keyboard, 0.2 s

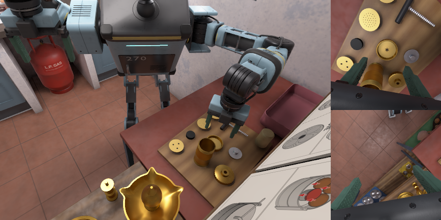R -313 304 469, 0 100 0, 99 0 11, 110. L 209 509 387, -1 100 -1, 90 0 -43, 76. Base. Camera 628, 3 74 68, 100 -5 0

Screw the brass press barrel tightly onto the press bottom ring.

L> a9 r18 s11 q18
